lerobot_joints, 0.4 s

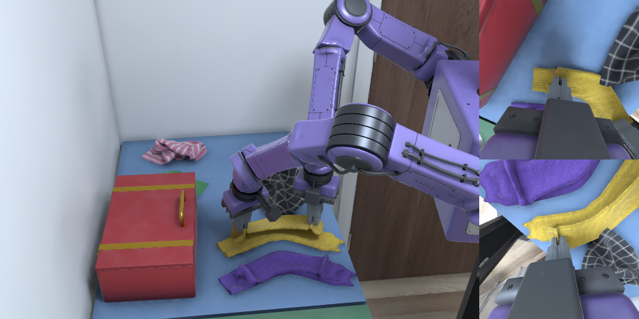R joints 122 9 50 113 -52 -59 26, 378 -13 56, 0 -1 -100, 96 -27 0, 4. L joints 120 5 36 87 -34 -42 6, 552 24 54, 14 -19 -97, -80 -60 0, 3. Torso joints 698. Base. Camera 435 950 890, 10 -82 -57, -99 -11 -2
{"right_j1.pos": 121.9, "right_j2.pos": 9.1, "right_j3.pos": 50.5, "right_j4.pos": 113.3, "right_j5.pos": -51.5, "right_j6.pos": -59.4, "right_j7.pos": 25.8, "right_grip.pos": 5, "left_j1.pos": 119.8, "left_j2.pos": 5.4, "left_j3.pos": 36.3, "left_j4.pos": 87.1, "left_j5.pos": -33.6, "left_j6.pos": -41.8, "left_j7.pos": 5.9, "left_grip.pos": 4, "t1.pos": 698.4, "forward.pos": 0.0, "left.pos": 0.0, "turn_left.pos": 0.0}

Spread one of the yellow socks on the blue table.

{"right_j1.pos": 118.9, "right_j2.pos": 6.0, "right_j3.pos": 49.2, "right_j4.pos": 110.6, "right_j5.pos": -54.1, "right_j6.pos": -56.7, "right_j7.pos": 26.3, "right_grip.pos": 7, "left_j1.pos": 118.1, "left_j2.pos": 5.9, "left_j3.pos": 34.9, "left_j4.pos": 88.5, "left_j5.pos": -36.8, "left_j6.pos": -38.5, "left_j7.pos": 6.2, "left_grip.pos": 5, "t1.pos": 698.3, "forward.pos": 0.1, "left.pos": 0.0, "turn_left.pos": 0.0}
